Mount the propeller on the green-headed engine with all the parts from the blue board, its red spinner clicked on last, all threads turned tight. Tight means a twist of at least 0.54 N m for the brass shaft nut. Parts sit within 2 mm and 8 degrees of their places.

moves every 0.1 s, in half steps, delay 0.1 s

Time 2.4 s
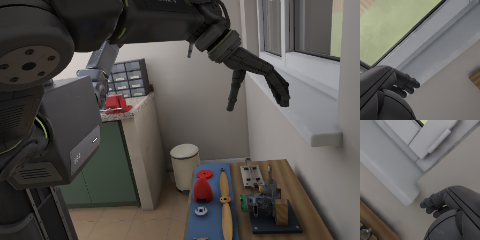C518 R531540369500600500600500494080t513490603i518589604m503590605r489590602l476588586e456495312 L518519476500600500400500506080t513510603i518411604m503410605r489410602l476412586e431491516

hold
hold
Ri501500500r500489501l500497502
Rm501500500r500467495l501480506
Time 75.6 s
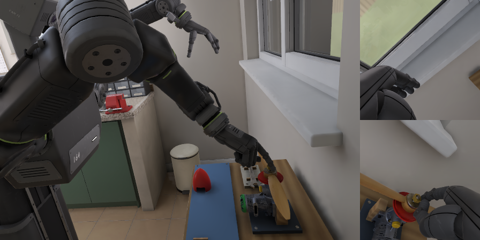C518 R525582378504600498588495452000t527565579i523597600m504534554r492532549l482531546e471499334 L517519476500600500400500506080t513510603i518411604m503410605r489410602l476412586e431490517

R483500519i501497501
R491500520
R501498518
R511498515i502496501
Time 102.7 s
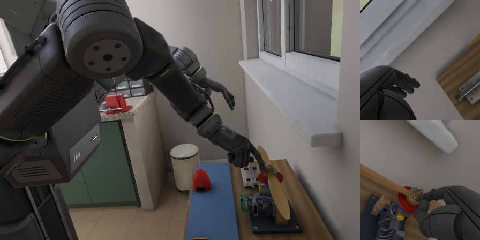C518 R522583380505600498588495452000t527565579i524592602m504534554r492532549l482531546e471498335 L522565452500600500401500514080t513510603i518411604m503411605r489410602l476412586e456512518

Li496500500m502547463r502553471l505549493
Li497500500m501530463r502541456l506550469
Lm501511477r502520464l504529462
Ll501507471
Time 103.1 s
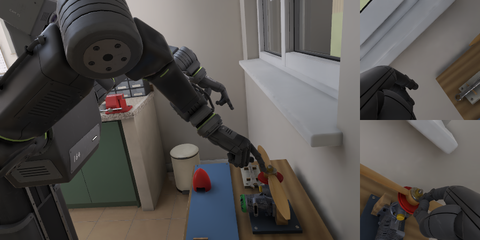C518 R522583380505600498588495452000t527565579i524592602m504534554r492532549l482531546e471498335 L522565452500600500401500514063t513510603i514411604m504458580r490457586l479450588e456512518

Lm500501495
R496498498 L498500498t500499500i500501500r500499495l500500495
R492480494500496500500 L505512488t500493501i500507501r500499496
R487458489500490498500 L513530475t500490499i500511496
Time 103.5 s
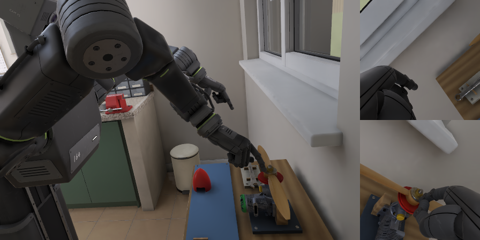C518 R522583380505600498588495452000t527565579i524592602m504534554r492532549l482531546e471498335 L522565452500600500401500514061t513511603i513411604m505463564r491467559l482467552e456512518

R491452479504474496500 L524552455t500487494i500515489e550498459
R500466470506456494500e467510410 L531570442t500487487i500513487e565504443
R508482462508444494500e468544382 L538580432500500500500t500490488i500510491e572512434
R514494459508438492500e467572370 L540586428t500490492i501510496e574524430
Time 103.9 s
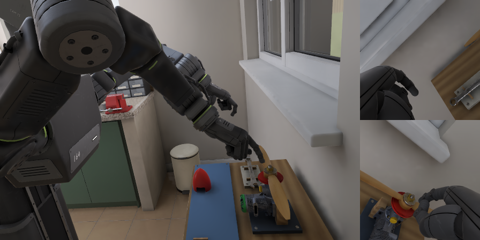C518 R521576377506600500593494464000t527565579i524592602m504534554r492532549l482531546e466495327 L526573447500600500401500514036t513495599i513429595m505463562r491466556l482467550e463512512

R516498459509436490500e463578378 L540586430t500490497i501509499e572532428
R516498459509436490500e458574394 L540588430t501490499i501505500e568540426
R516498461508436492500e455568409 L540586432t500496499i500503500e564546423
R516500461508436492500e456562426 L540586432t500499500e558552421
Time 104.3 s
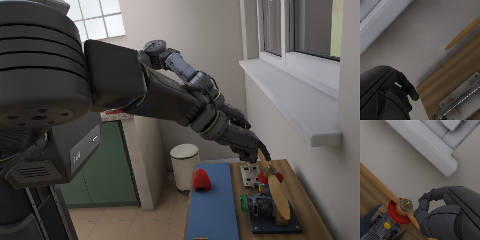C518 R524576371509599508600491500000t527565579i524592602m504534554r492532549l482531546e460507306 L533588435499600500401499514019t513483591i514440591m505463562r491466556l482467550e475516500

R518500461510436493500e459554442 L535576440t500501500e550552429
R518500461510436493500e466540456 L529564449t500499500i500501500e537544438
R518498461511438491500 L518542467i500503499
R520496463509438490500 Lt500499500i500501500
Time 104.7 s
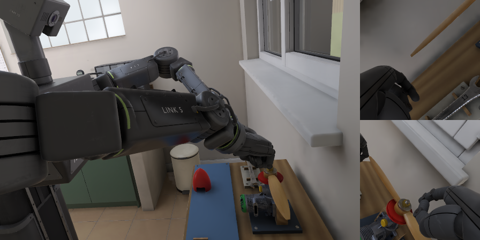C518 R527576364508598516592487536000t527565579i524592602m504534554r492532549l482531546e453516295 L539602424499600500401499514017t513482591i514441591m505463562r491466556l482467550e484525488

R520496463509438488500 Lt501499500
R518498465509436490500
R518498465511434491500
R518498465511434491500
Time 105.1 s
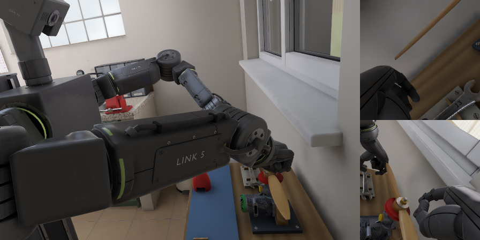C518 R531576358506597523573480565000t527565579i524592602m504534554r492532549l482531546e451526291 L541604422500600500401500514015t514480591i514442591m505463562r491466556l482467550e485526485

R516498469511438491500
R513498473509446490500
R507498482506462492500
R502498492
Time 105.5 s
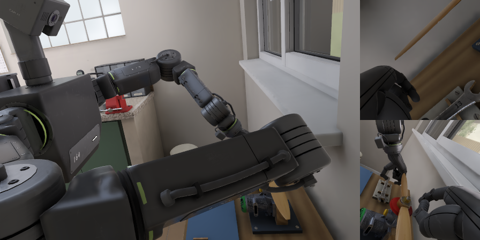C518 R534576352501595530544473586000t527565579i524592602m504534554r492532549l482531546e456536294 L541604422500600500401500514015t514480590i514442591m505463562r491466556l482467550e485526485

hold
R498498500500498500500
hold
hold
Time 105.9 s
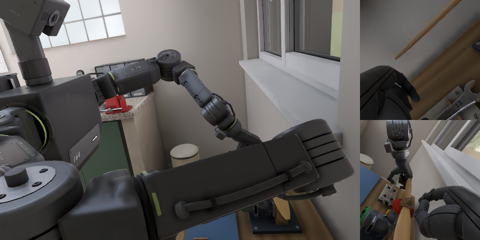C518 R535576351500595532536470589000t527565579i524592602m504534554r492532549l482531546e458538295 L541604422500600500401500514015t514480590i514442591m505463562r491466556l482467550e485526485

hold
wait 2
R498498504 L498498504
R498498506
hold
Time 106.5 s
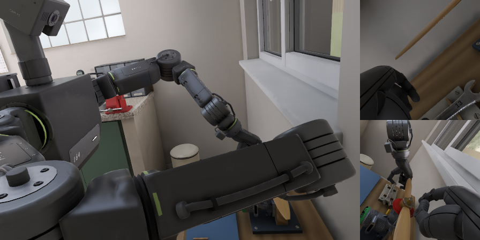C518 R535576351499595532536470589000t527565579i524592602m504534554r492532549l482531546e458538295 L541604422500600500401500514015t514480590i514442591m505463562r491466556l482467550e485526485

hold
hold
L496518498
L494536496
L494548496
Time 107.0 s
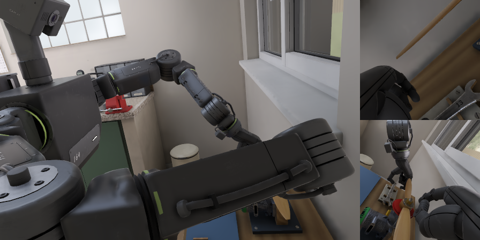C518 R535576351499595532536470589000t527565579i524592602m504534554r492532549l482531546e458538296 L541605422500600500401500514015t514480590i514442591m505463562r491466556l482467550e485527486

L494548498
L496538500
L496528500
hold
